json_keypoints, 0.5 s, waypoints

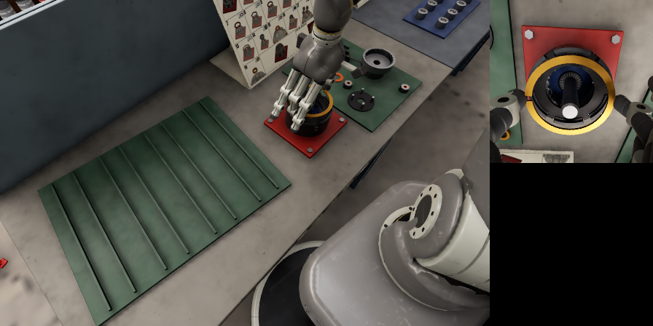R 458 -169 109, 0 0 -100, -14 99 0, 106, tips 0 -67 176, 30 98 175, 0 62 178, -30 103 173. Base. Camera 137 269 670, 41 -29 -86, -60 -80 -2
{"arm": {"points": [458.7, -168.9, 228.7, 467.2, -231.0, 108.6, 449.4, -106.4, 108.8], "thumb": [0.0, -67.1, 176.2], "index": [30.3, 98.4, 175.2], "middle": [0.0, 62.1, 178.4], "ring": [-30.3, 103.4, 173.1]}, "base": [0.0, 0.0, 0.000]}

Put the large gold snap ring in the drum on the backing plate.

{"arm": {"points": [458.4, -168.6, 218.2, 465.9, -223.6, 98.3, 450.6, -113.8, 98.2], "thumb": [0.0, -58.8, 176.6], "index": [30.3, 98.1, 175.4], "middle": [0.0, 49.2, 178.4], "ring": [-30.3, 108.5, 169.1]}, "base": [0.7, -0.1, 0.000]}
